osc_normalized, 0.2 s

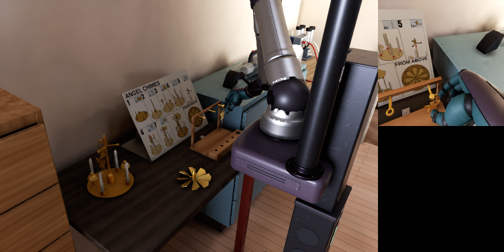R 431 -300 139, 34 41 -85, 77 -64 0, 16, tips 15 25 124, 15 69 125, 7 44 75, -10 40 66, -22 39 59. Base. Camera -196 796 740, 53 -69 -49, -79 -62 2

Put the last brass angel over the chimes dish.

[0.023, 0.024, -0.051, 0.000, 0.000, 0.000, 0.67, 0.000, 0.000, 0.000, 0.000, 0.000, 0.000, 0.000, 0.000, 0.000, 0.000, 0.000, 0.000, 0.000, 0.000, 0.000, 0.000, 0.000, 0.000]
